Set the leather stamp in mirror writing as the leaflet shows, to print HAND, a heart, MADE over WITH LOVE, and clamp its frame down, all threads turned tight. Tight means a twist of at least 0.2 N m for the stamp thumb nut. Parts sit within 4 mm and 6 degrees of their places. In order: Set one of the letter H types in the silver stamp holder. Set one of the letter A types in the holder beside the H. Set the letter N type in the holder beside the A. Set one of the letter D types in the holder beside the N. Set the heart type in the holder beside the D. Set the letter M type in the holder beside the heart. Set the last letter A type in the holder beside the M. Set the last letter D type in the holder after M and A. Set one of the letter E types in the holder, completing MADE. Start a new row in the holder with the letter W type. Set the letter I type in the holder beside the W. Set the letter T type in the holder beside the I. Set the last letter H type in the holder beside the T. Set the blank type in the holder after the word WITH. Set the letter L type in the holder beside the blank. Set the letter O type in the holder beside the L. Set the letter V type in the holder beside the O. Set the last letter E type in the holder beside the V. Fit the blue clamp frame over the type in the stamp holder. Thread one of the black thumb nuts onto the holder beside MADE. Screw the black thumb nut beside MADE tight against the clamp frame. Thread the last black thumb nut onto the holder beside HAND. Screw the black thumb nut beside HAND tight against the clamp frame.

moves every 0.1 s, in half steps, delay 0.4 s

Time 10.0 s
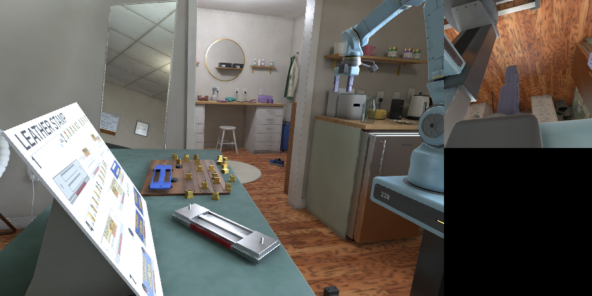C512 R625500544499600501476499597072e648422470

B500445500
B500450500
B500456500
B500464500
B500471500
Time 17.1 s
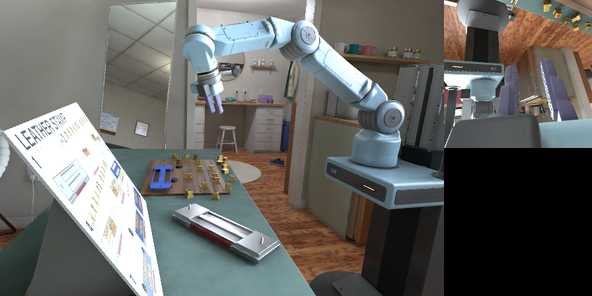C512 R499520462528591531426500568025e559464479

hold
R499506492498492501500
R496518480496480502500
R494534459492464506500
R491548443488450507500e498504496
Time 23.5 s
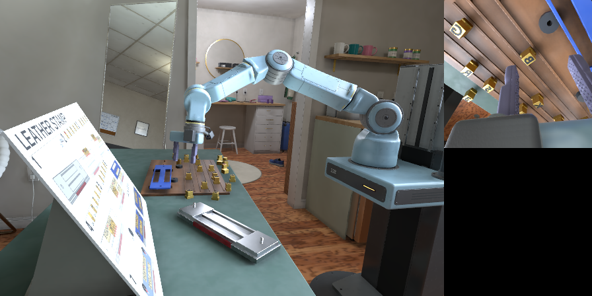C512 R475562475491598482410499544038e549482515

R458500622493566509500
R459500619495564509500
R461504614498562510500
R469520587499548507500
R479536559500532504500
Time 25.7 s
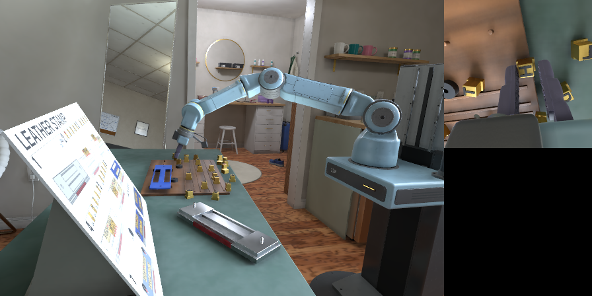C512 R455574529465593495486500599016e549496531

R500484500
R501466497
R506440484500492500500e514462503
R514428461500484500500e520446500
R531448428500470500500e521442498
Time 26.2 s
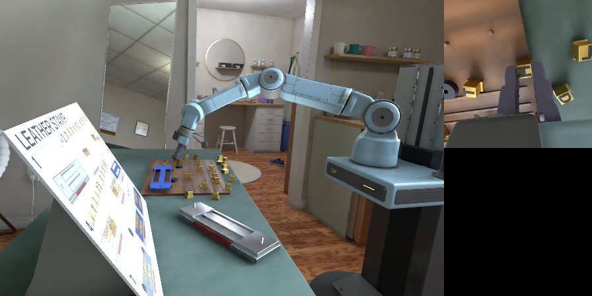C512 R455573529465593495486500599015e549495531

R543482397500456500500e517452495
R549498384500448500500e510466492
R550498381500448500500e508474488
R551500383499450498500
R551502383499450498500
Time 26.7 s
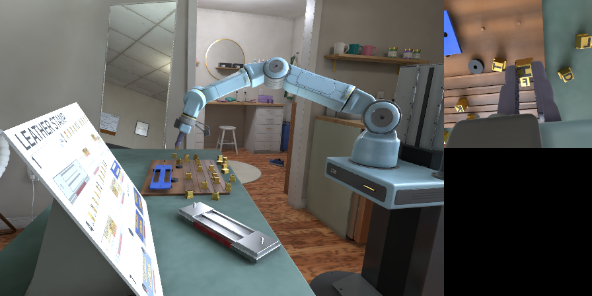C512 R459560518466593489470500595015e553482531

R551500383500450500500
R550498388500450500500
R551500385499450498500
R550500388497450499500
R551500385498450501500e485510465
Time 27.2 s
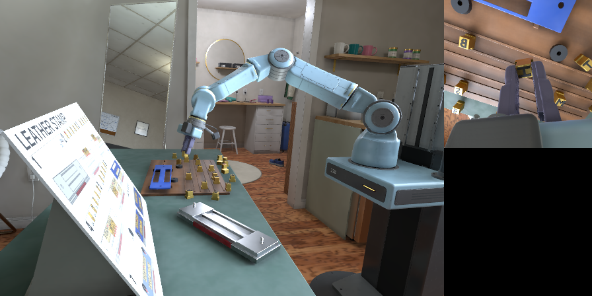C512 R473560486475593475430500571015e554477525

R550500386500450500500e482516458
R550500388500450500500
R551500385499450498500
R550498388499450498500
R550500388500450500500
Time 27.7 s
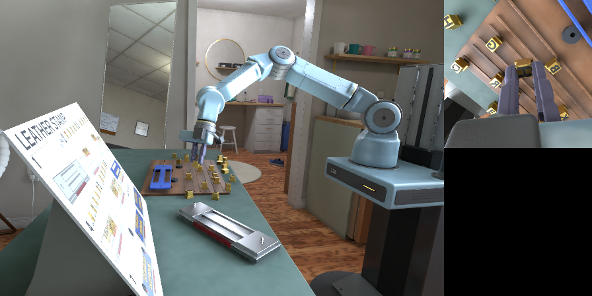C512 R486560455489593466405500531015e551478516

R550500388500450500500
R550498388500450500500
R550500388500450500500e494532414
R550500388498450501500e499536409
R547502395498454501500e503534405
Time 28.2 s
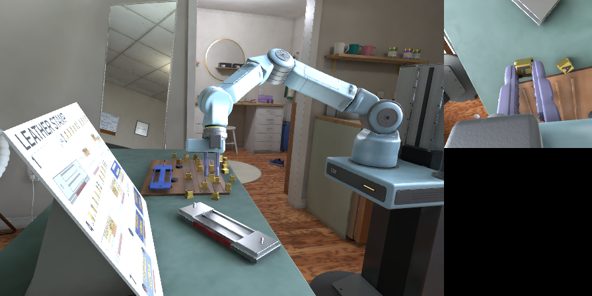C512 R500560424506593465401500484015e547483497

R545506401500456500500e512536404
R534524427500468500500
R521542457500480500500
R507538482
R501528493
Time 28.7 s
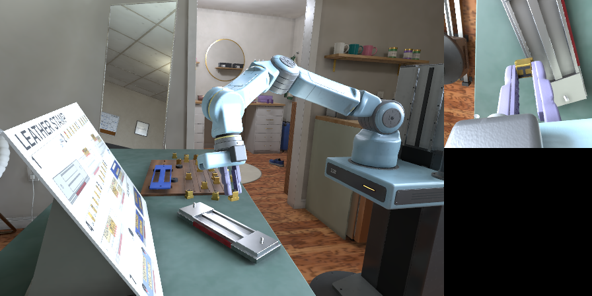C512 R513560394521593471419500441015e547492472

hold
R499504503500500500500
hold
R500500500
hold
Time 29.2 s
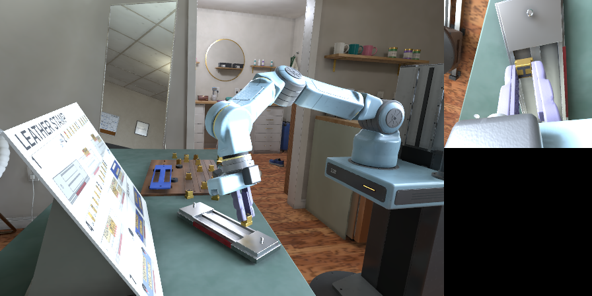C512 R517569386525593474427500431015e548499465

R506506498
R509514496
R507516497
R501514497
R501510497
R503510497
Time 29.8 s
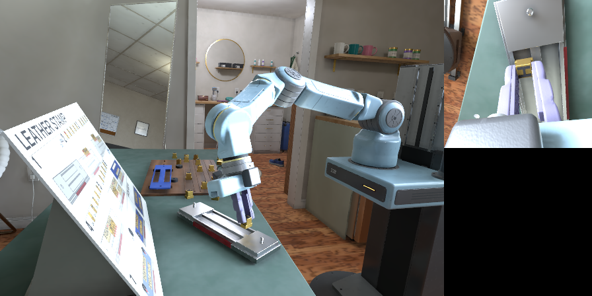C512 R518570385525593474427500431015e548500464

R503506497
R503504497
hold
hold
R502502499
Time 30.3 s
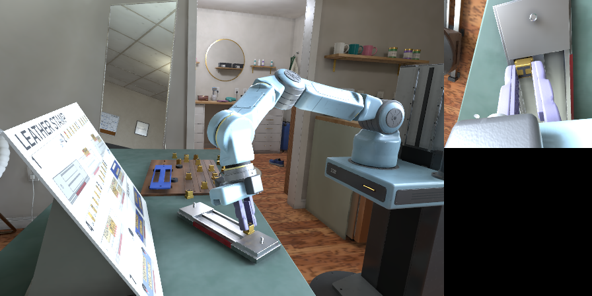C512 R519573385525593474427500431015e548501464

hold
R502502499499498498510
R500502500499498498506
R500502500500500500500
R500500500
hold
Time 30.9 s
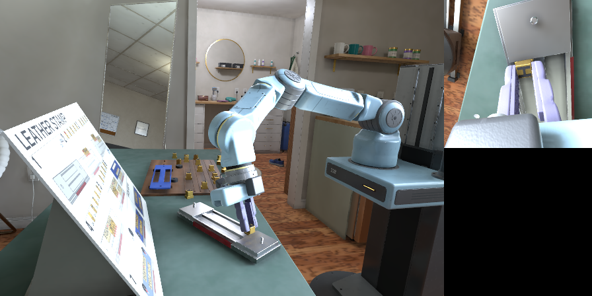C512 R519573384525593474428500431018e548501464

R498494501
R499486503
R501476502
R498466505
R484456524503502503500
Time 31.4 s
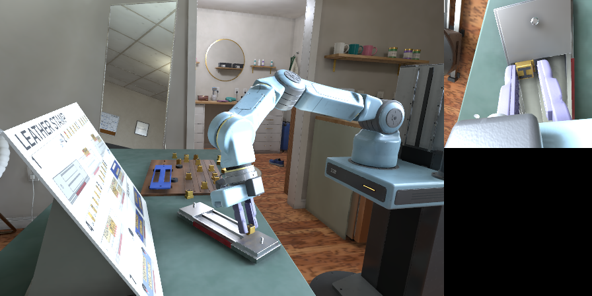C512 R519573384525593474428500431021e548501464

R466452549507502506500
R447468575511504511500
R435490593514506513504e494476548
R430500601514506513500
R427500605514506513500
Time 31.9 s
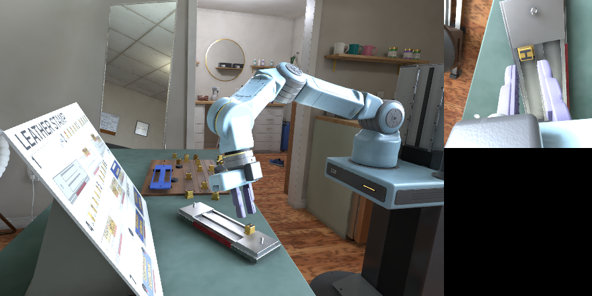C512 R516563390523594476427500432021e548494467

R429500604516504513500
R430502601516504513500
R433502598516506513500
R437506592515506511500e495508528
R453524568510504509500
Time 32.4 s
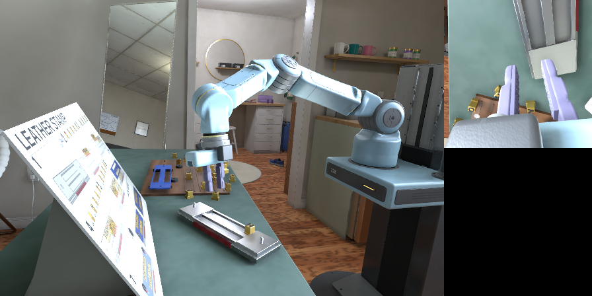C512 R497562417510599488424500435025e547489479

R470540541507502506500
R486538519
R496526506
R501512502
R500504500
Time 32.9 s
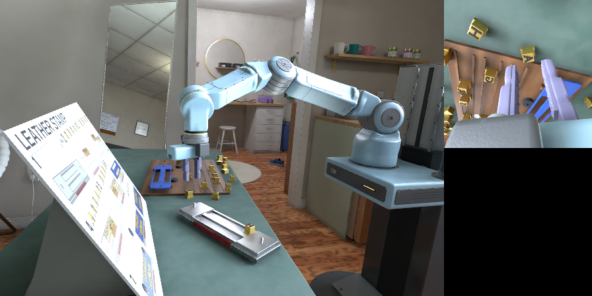C512 R483567438501600499421500439025e545492485

hold
hold
R500514496501504502500
R499528492501508502500
R500532494
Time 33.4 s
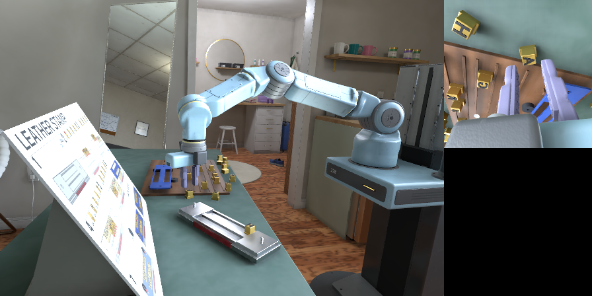C512 R483570438501600500421500439025e544494485

R497524497500502500475
R497514499
hold
hold
hold
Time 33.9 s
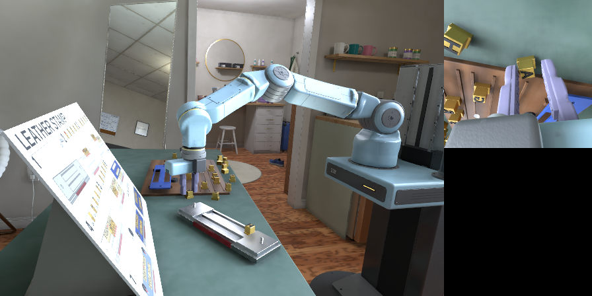C512 R482576437500600500419500442025e543497483

hold
R501496502
R500482500
R500462500
R502432495500508500500
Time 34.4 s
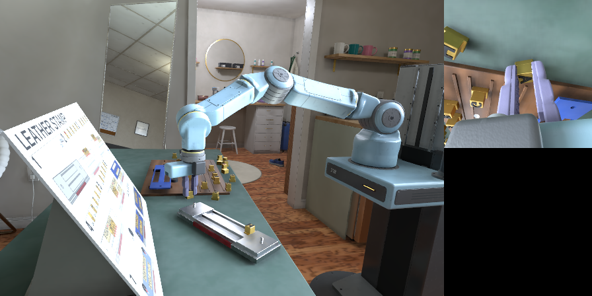C512 R482577437500600500419500442015e543498483

R507412491500518500500
R514436477500538500500
R522474465500558500500e507482482
R524498459500568500500
R522498460500570500500
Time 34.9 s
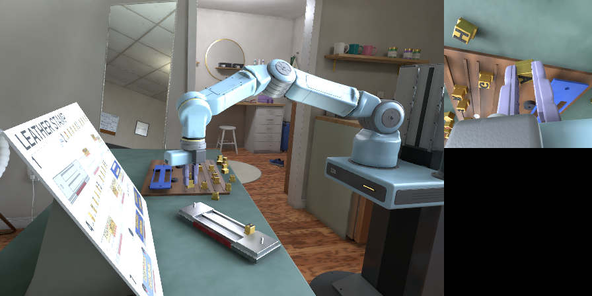C512 R483563436500600500415500447015e546489483

R524498459500568500500
R524500459500568500500
R525500461501566502500
R522500460500568500500
R524500459500568500500
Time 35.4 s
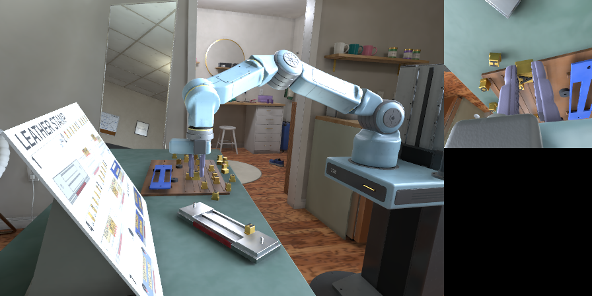C512 R489560426500600500400500505015e548486477

R524500459500570500500e508498473
R524500459502568499500
R522500460502568499500
R524500459501568502500
R524498459501568502500
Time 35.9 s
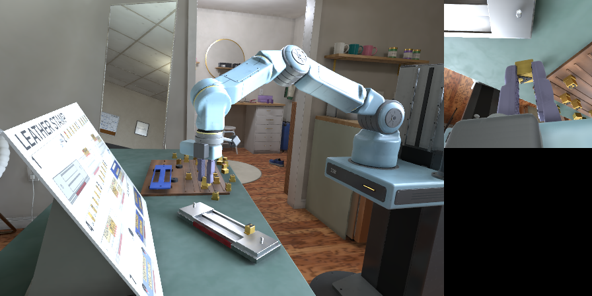C512 R495560415500600500423500564015e551483469

R524500459500570500500
R522500460500570500500
R523500462500568500500
R524500459500568500500e513504473
R524500459500568500500
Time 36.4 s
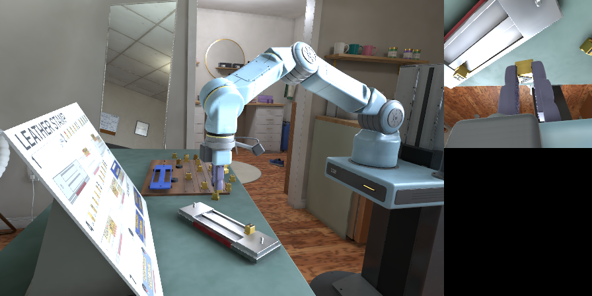C512 R502560404500600500477500597015e555482459

R523500462500568500500
R522500460501568502500
R521506463501562502500
R516526471500548500500
R510544483498532501500
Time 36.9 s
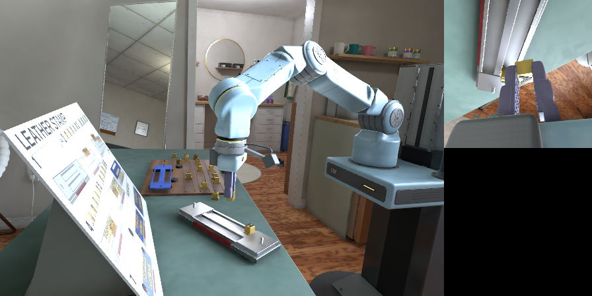C512 R508560393501600500540500592015e559483451

R505544491498516501500
R502530499
R500514500
R500504500
hold
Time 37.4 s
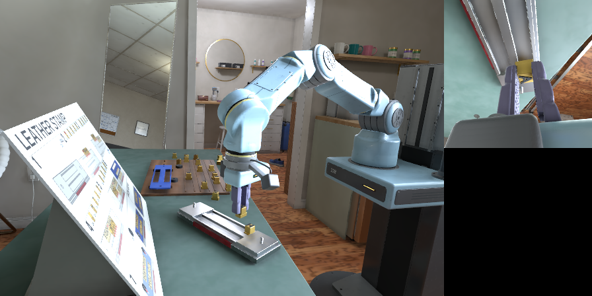C512 R512567386500600500572500569015e562487444

hold
R505506496
R509512490
R507516491502502499500
R503514497
R502512499500500500500
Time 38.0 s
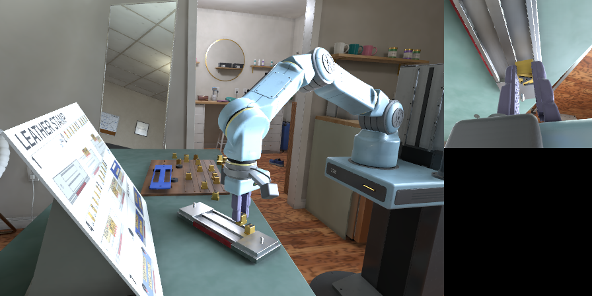C512 R512570386500600500572500569015e561488444

R501510497
R502510495
R502502495
hold
hold
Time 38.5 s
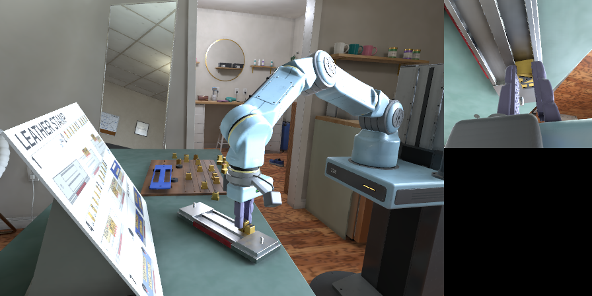C512 R513573385500600500573500569015e561491442

R503502497498500501510
R503502497498500501506
hold
hold
R498496501
R496490500
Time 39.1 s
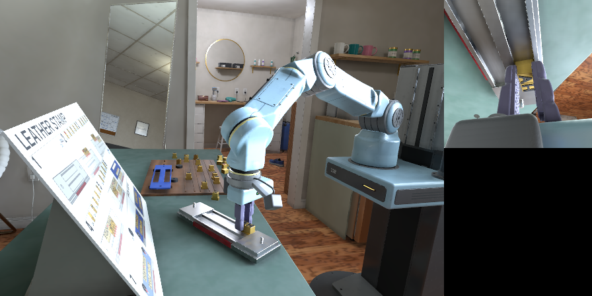C512 R514574384500600500572500569022e562490442

R496482500
R498472501
R498460516
R496450543500502500500
R493456577500504500500e490436563
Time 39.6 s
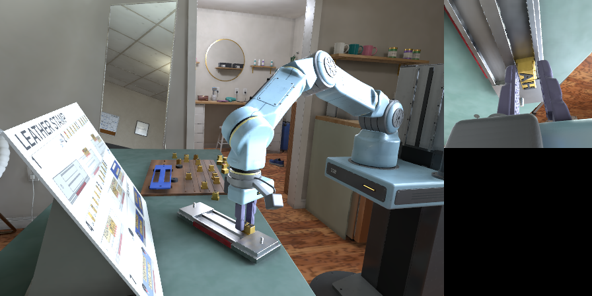C512 R514572384500600500572500569021e562490442

R490478604502504499500
R488496620501506497500
R489500622499506498500
R489500622500504500500
R489500622500504500500e494462583
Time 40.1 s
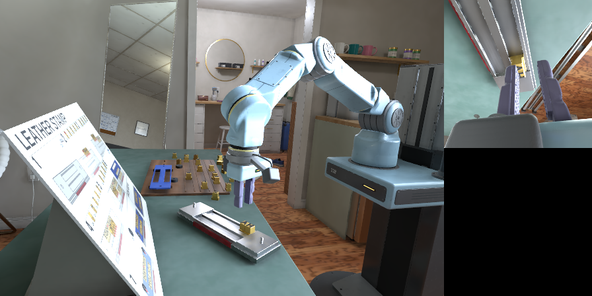C512 R512562396500600500574500568021e561476455

R489500622500506500500e495468585
R487500625502506499500
R487498625502506499500
R489500622500506500500
R487500625500506500504
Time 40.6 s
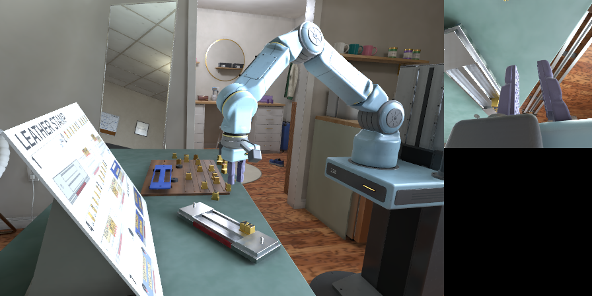C512 R509562429500600500577500564021e559464477

R488500622499504498500e505490578
R489500622499504498500e506494580
R487500623500506500500e508496575
R486500621502506499500e508498570
R488500620502506499500
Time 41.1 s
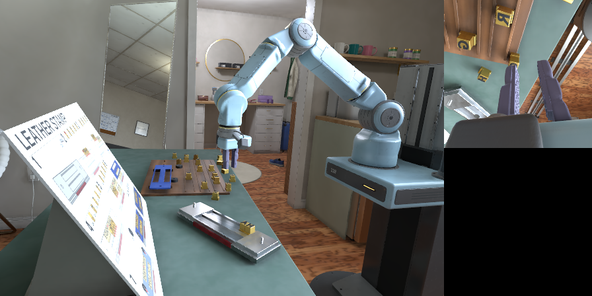C512 R506562463500600500580500560024e560459497

R487500625500506500500
R487500625500506500500
R487500623500506500500
R487500623500506500500e512518569
R488500620500504500500e511522567
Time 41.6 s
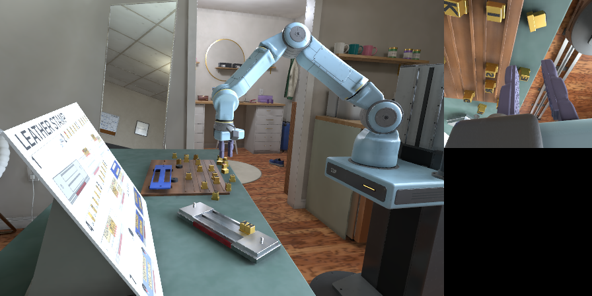C512 R502562496500600500583500556025e563459517

R489502618500504500500e508524560
R491514597500504500500e503526549
R494534568500504500500e493534535
R494540537e490532522
R497532514
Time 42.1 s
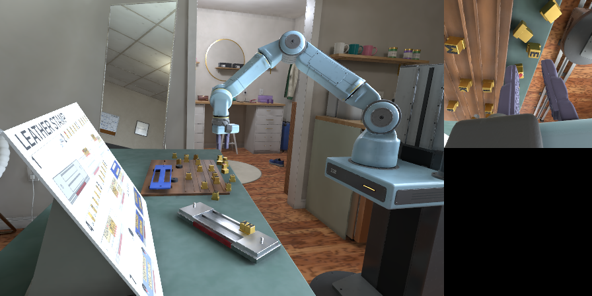C512 R499562530500600500586500552025e565464534

R502520504
hold
hold
hold
hold
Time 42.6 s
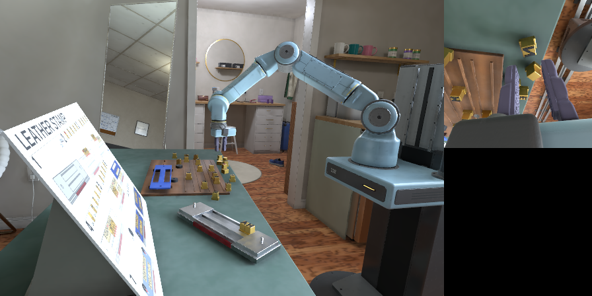C512 R498570543500600500587500550025e564470540

R498508505
R496516510500498500500
R497522512
R499522509
R502520504
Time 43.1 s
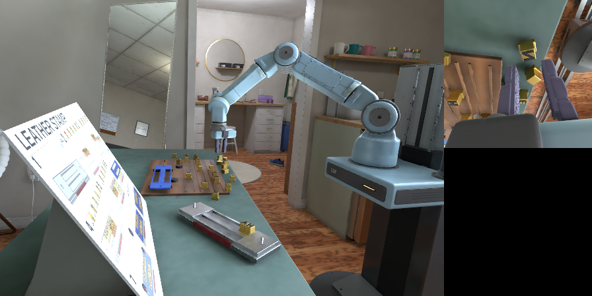C512 R498571543500600500587500550025e563471540

R501516502501498502475
hold
R500502500500500500500
R500500500
hold
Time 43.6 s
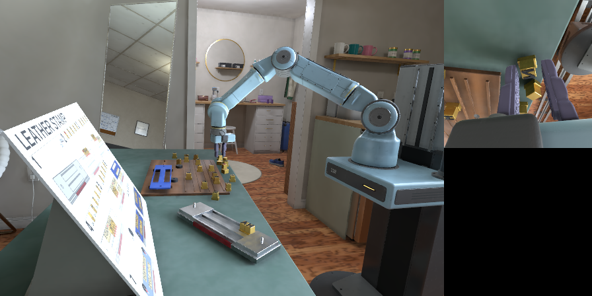C512 R498576545500600500586500551024e562474541

hold
R500498500
R500484500
R501464497
R502432488
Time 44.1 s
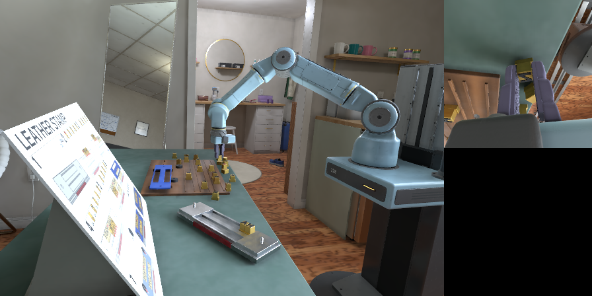C512 R498576545500600500586500551015e562475541

R502414473
R504436433500498500500e516452465
R508474395500494500500e501466452
R508494375500494500500e492476440
R510498374499496498500e489480437
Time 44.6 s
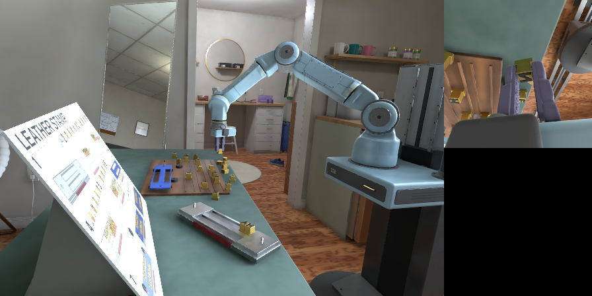C512 R498563543499600500586500551015e566466538

R513500375499494498500e488484436
R510500374500494500500e488488436
R510500374500494500500e489492433
R510500374500494500500e488496431
R510500374e488500431
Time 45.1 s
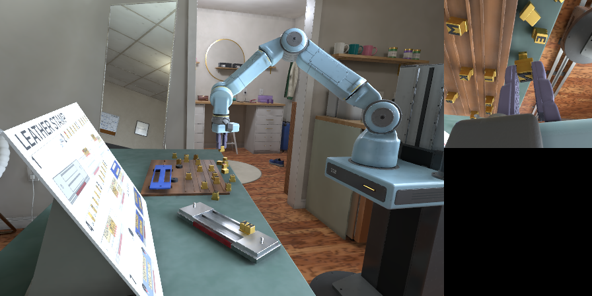C512 R500560511500600500583500555015e564459523

R510500374500496500500
R508500375500494500500
R510500374500494500500
R510500374500494500500
R508500375498494501500e492520430
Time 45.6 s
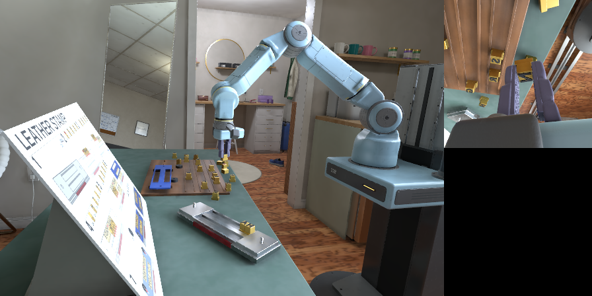C512 R503560476500600500581500559015e561458504

R508500375500494500500e492524430
R510500374500496500500e496528424
R510500374500496500500e499530420
R511500376498494501500e501534419
R508498375498494501500e503540419
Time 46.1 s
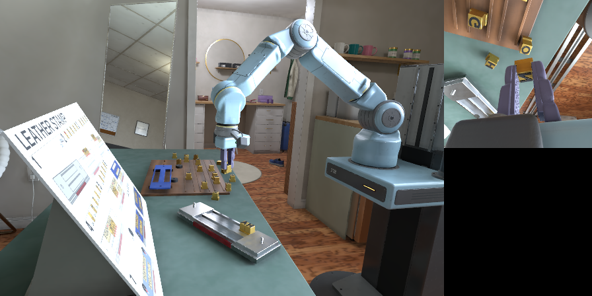C512 R505560442500600500577500563015e559463483

R509500372501494502500e505550415
R509504377501494502500
R509508388
R505526415498498501500
R503544451500498500500
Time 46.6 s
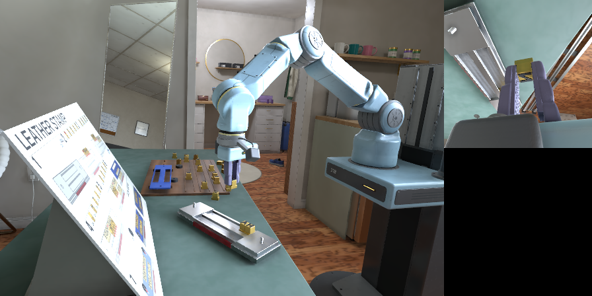C512 R508560408500600500574500567015e559474461

R501544478
R501530493
R500512500
R499504503
hold
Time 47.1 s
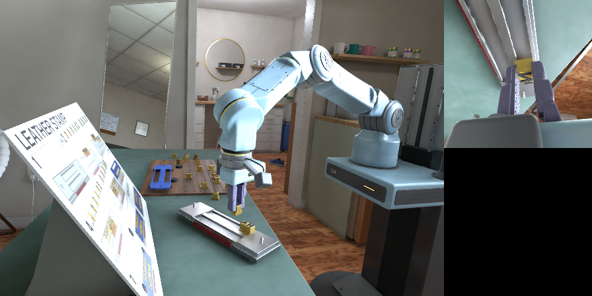C512 R510568388500600501573500569015e560488445

hold
R505506496
R508512494
R507516495
R502514499
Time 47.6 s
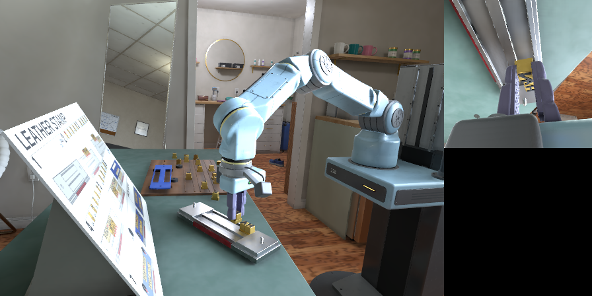C512 R510569388500600500573500569015e560489445

R501512497
R503510497
R503504497
R503504497
R503504497
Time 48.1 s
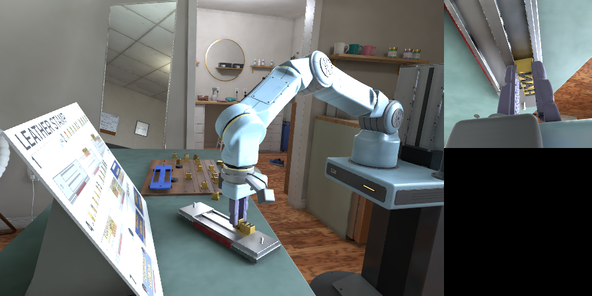C512 R511573387500600500573500569015e560491444

hold
hold
R501504497500498500510
R501504497500498500506
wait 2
R498496501
